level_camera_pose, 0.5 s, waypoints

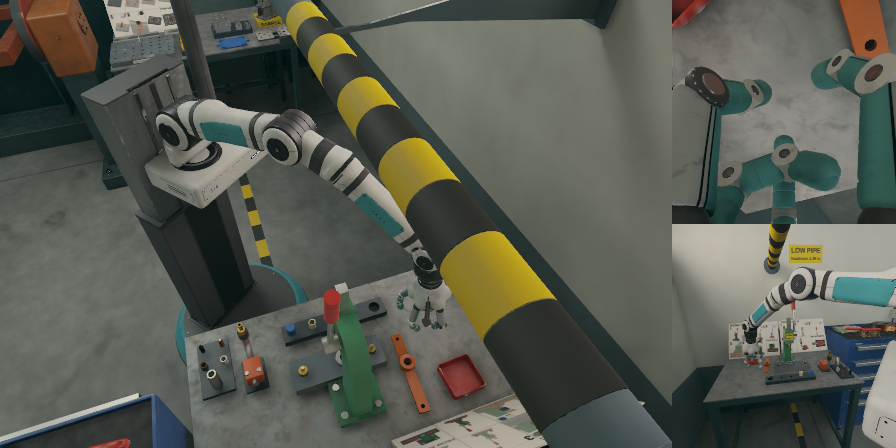R 219 985 573, 10 99 -7, -39 11 92, 74, tips 0 -29 146, 43 -14 146, 47 64 147, -15 21 146, 20 7 93. Base. Camera 1065, -2 73 68, 100 3 0
R555746393510599493461511592074t500500500i500500500m500500500r500500500l500500500 B500500500

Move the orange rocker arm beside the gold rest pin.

R538747369508599491476510596074i501500500
